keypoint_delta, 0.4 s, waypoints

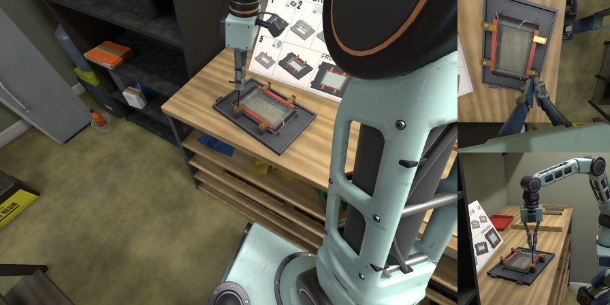R 33 361 470, 0 100 0, -26 0 -97, 4. Base. Head 30 58. Camera 1392, 0 85 53, 100 0 0

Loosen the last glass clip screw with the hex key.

R500508500498501496502501505 B500500500
